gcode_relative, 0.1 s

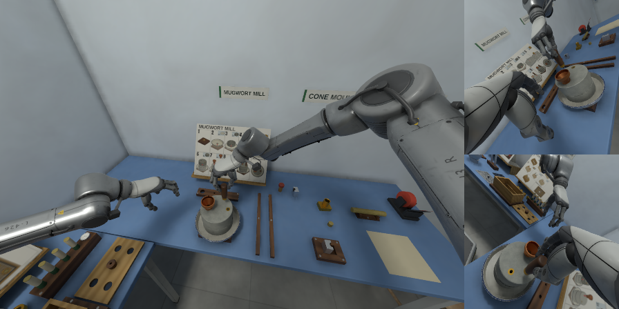R 564 119 237, 1 1 -100, -25 97 0, 19, tips 16 33 134, 26 68 135, 7 68 135, -11 47 60. L 481 338 211, 20 -16 -97, -76 60 -25, 76, tips 11 -5 134, 26 -97 135, 7 -96 136, -11 -44 71. Base. Camera 142 17 716, 80 13 -59, 16 -99 0

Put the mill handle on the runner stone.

T1 G91 G1 X-8.7 Y-6.2 Z-0.7 A0.1 B0.0 C3.0 S4.1
T1 M100 (thumb) 0.0 -1.9 1.0
T1 M100 (index) 1.0 1.0 0.2
T1 M100 (middle) 0.9 1.1 0.1
